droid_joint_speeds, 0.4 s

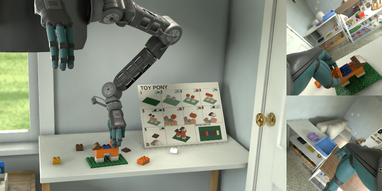R joints 95 28 -78 88 -118 86 -121, 632 -72 1355, 0 0 -100, 100 0 0, 96, tips 15 -12 123, 21 106 124, 4 106 125, -13 107 122. L joints -47 70 -64 116 104 60 -51, -17 303 863, 1 -1 -100, -100 7 -1, 29, tips 15 -23 125, 23 -67 126, 5 -67 125, -10 -43 56. Torso joints 634. Base. Camera 1579 -300 1535, -88 40 -26, 41 91 3

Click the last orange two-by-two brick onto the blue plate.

[0.00, 0.00, 0.00, 0.00, 0.00, 0.00, 0.00, 0.00, 0.000, 0.000, 0.000, 0.000, 0.000, 0.000, 0.000, 0.000, 0.000, 0.000, 0.000, 0.000, -0.03, 0.05, 0.00, 0.06, 0.01, 0.03, -0.01, 0.39, 0.000, 0.033, 0.000, 0.000, -0.037, 0.001, 0.003, -0.036, 0.000, 0.000, 0.008, 0.016, 0.001, 0.000, 0.000, 0.000]
